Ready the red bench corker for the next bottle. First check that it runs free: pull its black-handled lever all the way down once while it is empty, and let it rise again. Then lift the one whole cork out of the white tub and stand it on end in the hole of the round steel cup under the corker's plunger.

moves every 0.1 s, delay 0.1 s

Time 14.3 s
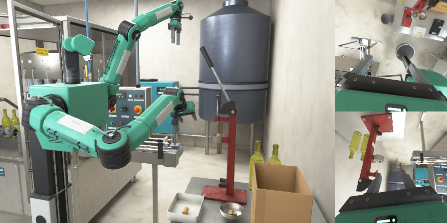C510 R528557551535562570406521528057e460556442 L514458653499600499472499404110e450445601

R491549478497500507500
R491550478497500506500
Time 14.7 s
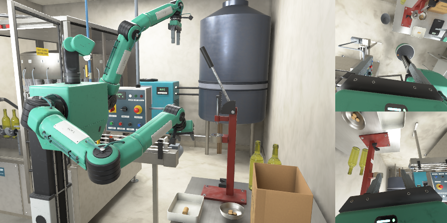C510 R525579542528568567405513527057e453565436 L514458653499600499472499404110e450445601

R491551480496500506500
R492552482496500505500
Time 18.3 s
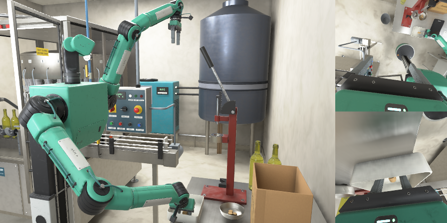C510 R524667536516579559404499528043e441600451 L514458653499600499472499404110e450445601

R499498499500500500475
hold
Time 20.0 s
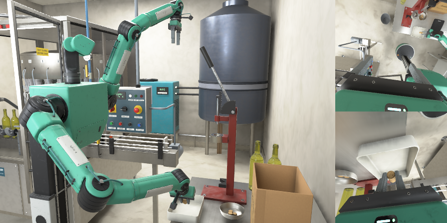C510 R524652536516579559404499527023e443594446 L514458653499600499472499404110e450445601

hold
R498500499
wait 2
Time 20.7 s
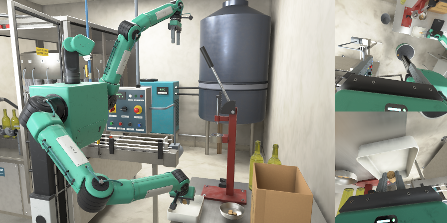C510 R524652536516579559404500527023e443594445 L514458653499600499472499404110e450445601

R506466516497487485500
R506461519496484481500
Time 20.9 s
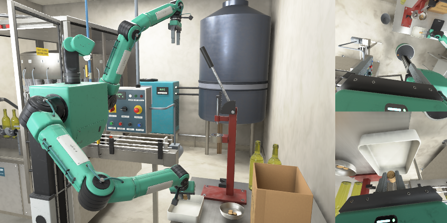C510 R525646538519578560402509520023e444592445 L514458653499600500472499404110e450445601

R507460519495482479500
R506463517494483479500
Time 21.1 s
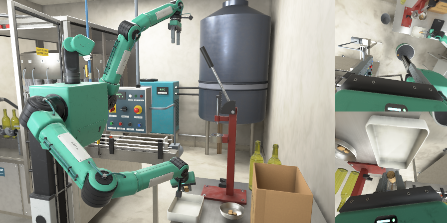C510 R527638543523577560403524507023e446589445 L514458653499600499472499404110e450445601

R506465515493483479500
R505467514493483479500
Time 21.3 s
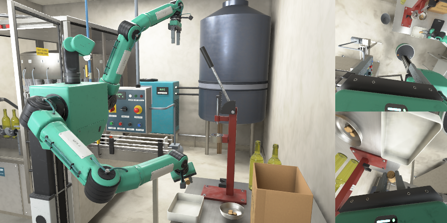C510 R528630546528576559408539493023e449586445 L514458653499600499472499404110e450445601

R505468514492483479500
R505469514491484479500
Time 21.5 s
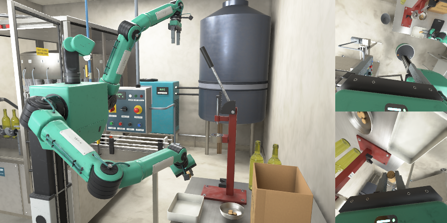C510 R530624549532574559417552479023e451582445 L514458653499600499472499404110e450445601

R505469513491484480500
R505470513490484480500
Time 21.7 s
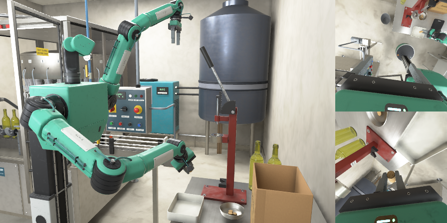C510 R531617552536573558429562466023e454578446 L514458653499600500472499404110e450445601

R505471513489484480500
R505471513488485480500
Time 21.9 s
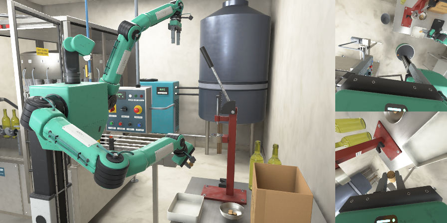C510 R532611555540572557444568454023e456574447 L514458653499600499472499404110e450445601

R504470512487485480500
R504471512487485480500
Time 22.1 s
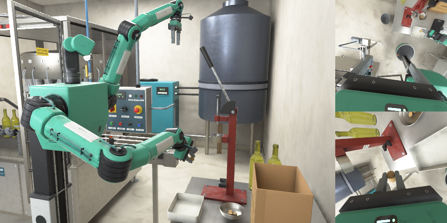C510 R534605558545571555460571442023e459570448 L514458653499600499472499404110e450445601

R505470512486486481500
R505471511485486481500
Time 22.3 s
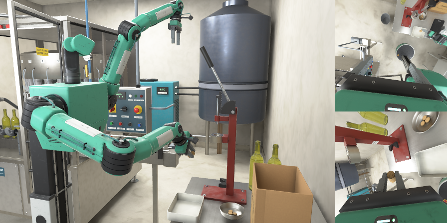C510 R535599561549569553477569431023e462564450 L514458653499600499472499404110e450445601

R505470512485486481500
R506471513484486482500
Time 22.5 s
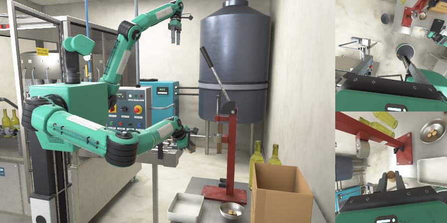C510 R536593563553568551494563422023e464558452 L514458653499600499472499404110e450445601

R509470514483487483500
R512471516483487483500
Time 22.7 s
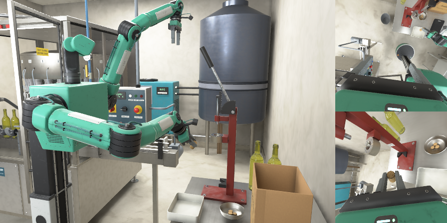C510 R538587566557566548510552415023e467552454 L514458653499600500472499404110e450445601

R516472518482487483500
R520474519481487483500
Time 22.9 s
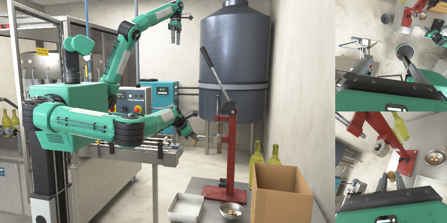C510 R541581570561565545525539411023e469545458 L514458653499600499472499404110e450445601

R526478521481488484500
R531483522482489485500
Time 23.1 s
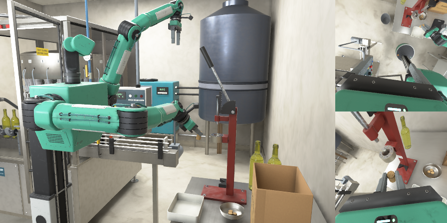C510 R546576574564564542537522410023e472538465 L514458653499600499472499404110e450445601

R533488521486491489500
R532493519492495494500
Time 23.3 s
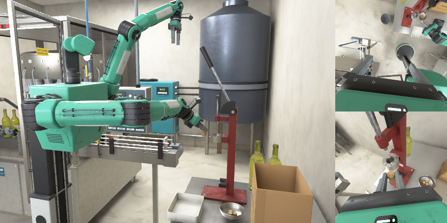C510 R554573580568562539546506411023e474532473 L514458654499600499472499404110e450445601

R527497514496498497500
R520499511
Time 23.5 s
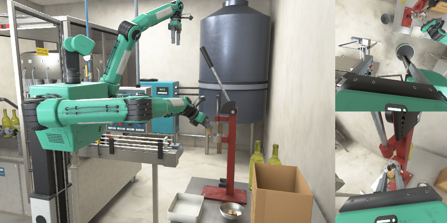C510 R560572584568562538549500413023e475530481 L514458654499600499472499404110e450445601

R512500506
R506500503
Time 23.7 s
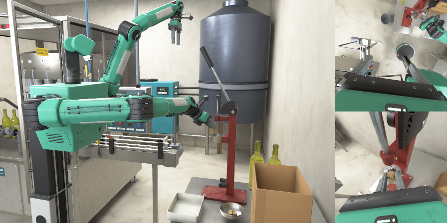C510 R565572586569562538549499413023e476530486 L514458654499600499472499404110e450445601

R502499501
hold
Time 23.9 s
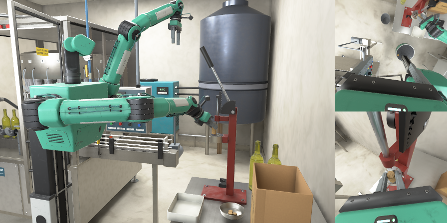C510 R566572587569562538549500413023e476531488 L514458653499600499472499404110e450445601

hold
R498499499
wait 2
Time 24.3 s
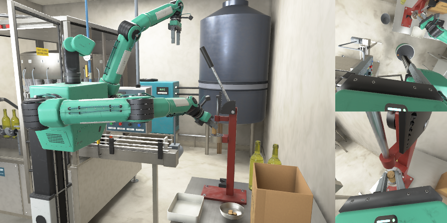C510 R566572587569562538549500413023e476531489 L514458653499600499472499404110e450445601

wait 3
R498498498
hold
hold
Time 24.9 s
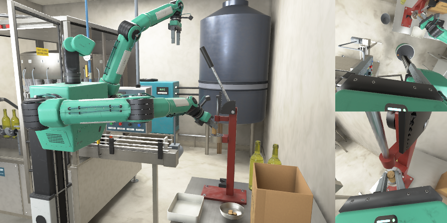C510 R566572587569562538549500413023e476531489 L514458653499600499472499404110e450445601

R498499499
hold
R500500500
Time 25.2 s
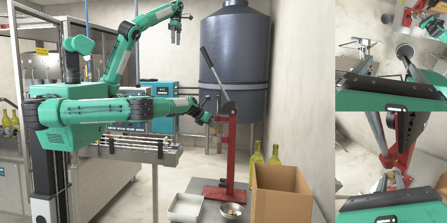C510 R566572587569562538549500413023e476531488 L514458653499600499472499404110e450445601

R501500501
R502500502
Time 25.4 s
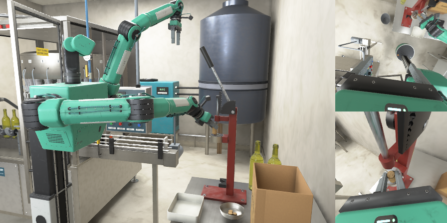C510 R567572587569562538549500413023e476531489 L514458653499600499472499404110e450445601

R503499502
R503499501
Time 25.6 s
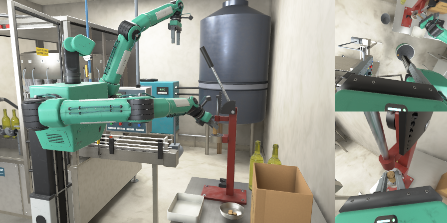C510 R567573587569562538549500413023e476532490 L514458653499600499472499404110e450445601

R503500501
R503500501
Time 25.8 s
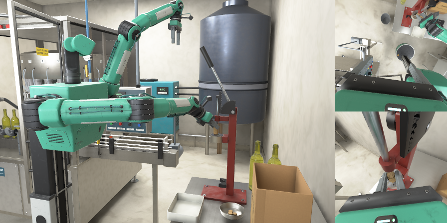C510 R569573588568562538549500413023e476532491 L514458654499600499472499404110e450445601

R503500502
R502500501
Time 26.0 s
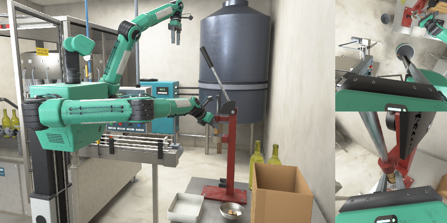C510 R570573588569562538549500413023e476532492 L514458653499600499472499404110e450445601

R500502500
R499504499
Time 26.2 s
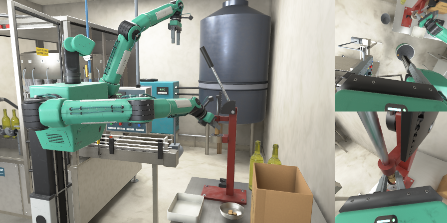C510 R570573589569562538549500413023e476533493 L514458653499600499472499404110e450445601

R498505499
R498504499
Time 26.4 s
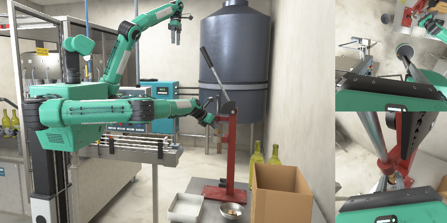C510 R571575589569562538549500413023e476533494 L514458653499600499472499404110e450445601

R498504499
R498504499
